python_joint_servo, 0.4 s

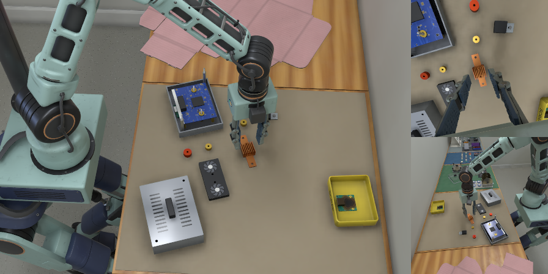R joints -39 23 -39 112 19 51 -117, 465 53 59, 0 0 -100, 95 30 0, 45. Torso joints 238. Base. Camera 417 -712 1176, -4 56 -82, 100 6 -1
arm.servo_j([-0.689, 0.403, -0.682, 1.950, 0.324, 0.894, -2.036])
arm.gripper.move(0.045)
torso.move(0.238)
base.move(0.000, 0.000, 0.000)

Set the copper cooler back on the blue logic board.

arm.servo_j([-0.657, 0.449, -0.645, 1.973, 0.364, 0.830, -2.066])
arm.gripper.move(0.036)
